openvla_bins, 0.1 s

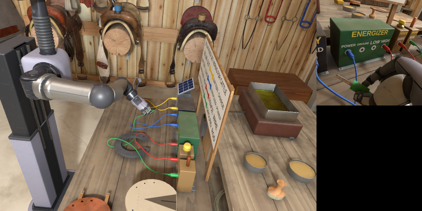R -43 32 1156, 43 56 71, 52 48 -70, 4, tips 14 27 105, 13 50 105, 5 38 54, -9 35 49. Base. Camera 759, 7 -84 -54

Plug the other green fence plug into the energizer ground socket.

133 135 121 128 138 138 0 128 128 128 128 128 128 128 128 128 128 128 128 128 128 128
